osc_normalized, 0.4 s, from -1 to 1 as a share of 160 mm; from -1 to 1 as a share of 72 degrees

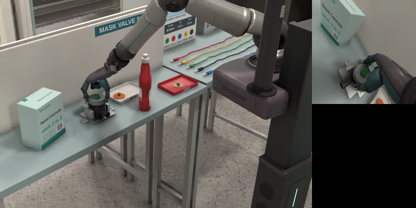R 518 403 973, 0 0 -100, 69 72 0, 56, tips 15 11 124, 24 82 125, 6 82 125, -10 40 63, -21 39 57. Base. Camera -785 1077 1784, 70 -51 -50, -58 -81 3

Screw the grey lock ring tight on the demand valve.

[0.004, 0.004, -0.002, -0.001, -0.003, -0.305, 0.14, -0.001, 0.012, -0.001, -0.001, -0.014, 0.000, 0.000, -0.014, -0.001, 0.001, 0.002, -0.028, -0.004, 0.005, -0.020, 0.000, 0.000, 0.000]
